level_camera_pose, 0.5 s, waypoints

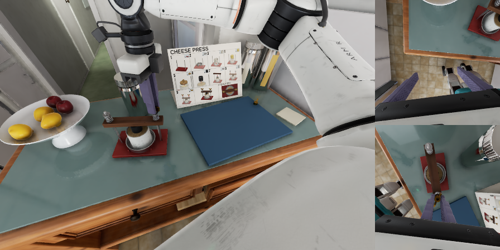R -108 268 337, 0 100 0, 25 0 97, 19. L -376 227 17, 0 100 0, 86 0 52, 128. Base. Head -31 46. Camera 456, 0 72 69, 100 0 0
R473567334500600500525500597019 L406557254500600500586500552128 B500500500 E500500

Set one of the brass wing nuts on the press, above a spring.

R473567334500600499598500521013
